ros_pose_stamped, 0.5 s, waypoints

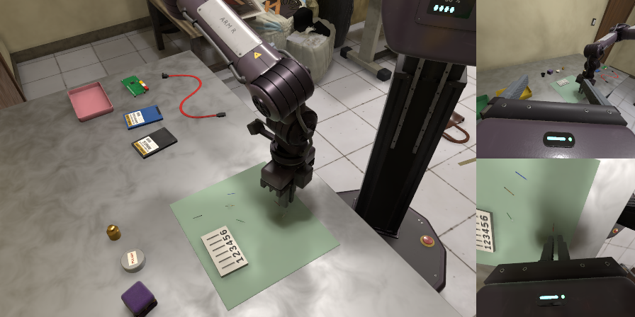R 356 -230 32, 0 0 -100, -94 33 0, 8. L 482 98 323, 25 -95 -18, -96 -26 2, 110. Camera 815 -111 624, -64 -31 -71, -39 92 -5
right_pose: {position: {x: 0.3563, y: -0.2302, z: 0.0317}, orientation: {x: 0.579, y: -0.815, z: 0.001, w: 0.001}}
right_gripper: {position: 0.0076}
left_pose: {position: {x: 0.4824, y: 0.0979, z: 0.3230}, orientation: {x: 0.614, y: -0.462, z: 0.503, w: 0.395}}
left_gripper: {position: 0.1100}

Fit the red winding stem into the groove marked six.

right_pose: {position: {x: 0.3593, y: -0.2381, z: 0.0305}, orientation: {x: 0.502, y: -0.865, z: 0.000, w: 0.002}}
right_gripper: {position: 0.0088}
left_pose: {position: {x: 0.4826, y: 0.0980, z: 0.3230}, orientation: {x: 0.614, y: -0.462, z: 0.504, w: 0.394}}
